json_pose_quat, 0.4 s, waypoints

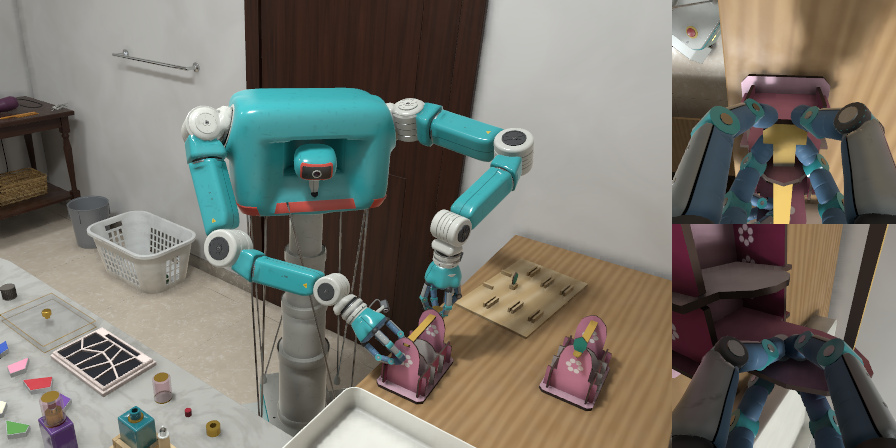R 548 95 86, 67 57 -47, 71 -31 64, 2, tips 0 -7 122, 8 0 123, 0 8 123, -8 0 123. L 445 227 126, -1 -1 -100, 3 100 -1, 20, tips 0 16 122, 15 0 123, 0 -17 123, -18 0 122. Base. Camera 1455 -329 853, -87 25 -42, 26 97 4
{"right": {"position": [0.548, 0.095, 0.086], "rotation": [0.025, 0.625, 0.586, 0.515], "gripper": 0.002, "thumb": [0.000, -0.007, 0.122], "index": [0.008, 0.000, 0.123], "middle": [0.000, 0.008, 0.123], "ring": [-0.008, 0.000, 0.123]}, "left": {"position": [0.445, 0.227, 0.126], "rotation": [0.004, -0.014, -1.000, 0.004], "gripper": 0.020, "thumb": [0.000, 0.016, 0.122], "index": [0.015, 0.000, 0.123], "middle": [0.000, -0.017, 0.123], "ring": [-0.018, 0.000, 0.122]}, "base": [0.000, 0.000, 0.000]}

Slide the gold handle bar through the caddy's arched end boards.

{"right": {"position": [0.547, 0.095, 0.084], "rotation": [0.027, 0.629, 0.582, 0.515], "gripper": 0.000, "thumb": [0.000, 0.019, 0.102], "index": [-0.031, 0.001, 0.079], "middle": [0.000, -0.031, 0.080], "ring": [0.031, 0.001, 0.078]}, "left": {"position": [0.446, 0.227, 0.126], "gripper": 0.034, "thumb": [0.000, 0.025, 0.122], "index": [0.025, 0.000, 0.123], "middle": [0.000, -0.025, 0.123], "ring": [-0.025, 0.000, 0.123]}, "base": [0.001, 0.000, 0.000]}
